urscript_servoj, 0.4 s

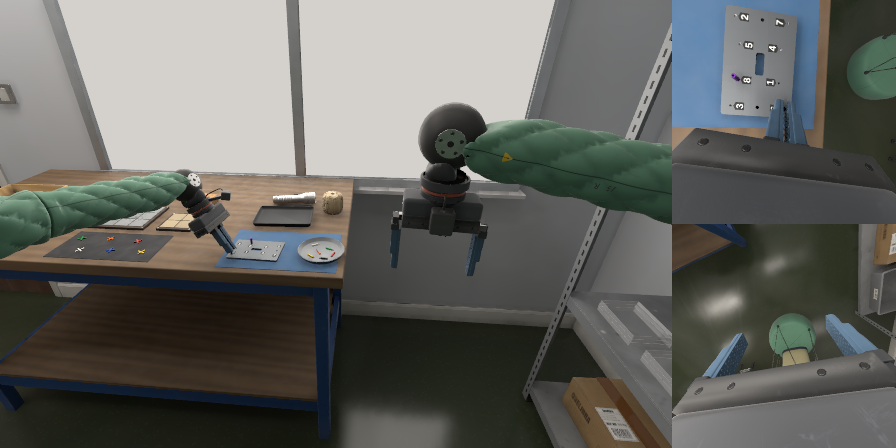R joints 95 36 -81 118 -81 99 -98, 638 -48 230, 0 0 -100, 0 -100 0, 110. L joints 89 54 -100 68 124 -76 -86, 909 476 31, -3 -50 -87, -100 6 0, 4. Torso joints 617. Camera 153 21 552, 87 17 -47, 19 -98 0
servoj([1.6656, 0.6353, -1.4159, 2.0547, -1.4117, 1.7201, -1.7055]) # right
rq_move(0) # right
servoj([1.5587, 0.9424, -1.7418, 1.1871, 2.1600, -1.3247, -1.5034]) # left
rq_move(245) # left
set_torso([0.617])

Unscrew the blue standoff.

servoj([1.6713, 0.6366, -1.4172, 2.0511, -1.4061, 1.7205, -1.7097]) # right
servoj([1.6611, 1.0589, -1.8784, 1.4419, 1.9773, -0.9173, -0.6963]) # left
rq_move(254) # left
set_torso([0.614])
